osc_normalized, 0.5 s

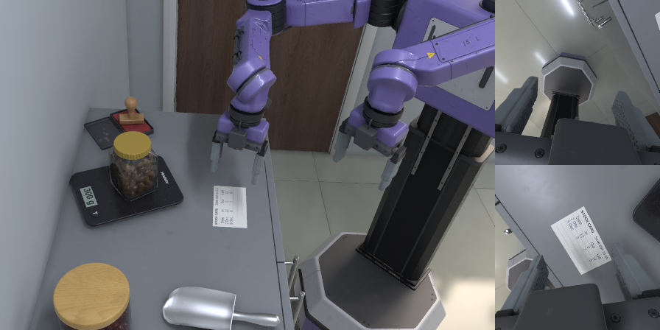R 594 -226 124, 16 7 -98, 41 -91 0, 80. L 489 -3 223, 0 0 -100, 0 -100 0, 94. Camera 1250 277 884, -60 -44 -67, -66 74 11

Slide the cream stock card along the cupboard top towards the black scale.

done
